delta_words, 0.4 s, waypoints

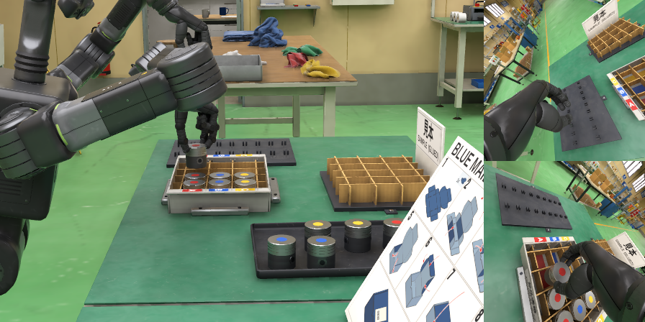R -109 387 1611, 2 100 2, 71 -3 71, 40, tips 15 19 124, 24 74 125, 6 74 125, -10 42 56, -22 42 51. L -126 229 1874, 0 100 0, -99 0 -17, 13, tips 15 -32 124, 23 -61 125, 6 -61 125, -10 -40 65, -21 -39 60. Base. Camera 486, 0 26 97, 100 2 0

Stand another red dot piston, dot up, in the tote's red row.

R down 19 near 1 close 15t501515497i499492498m500492498r500500500l501500500 L right 0t500499500i500500500m500500500r500500501l500500499 B500500500
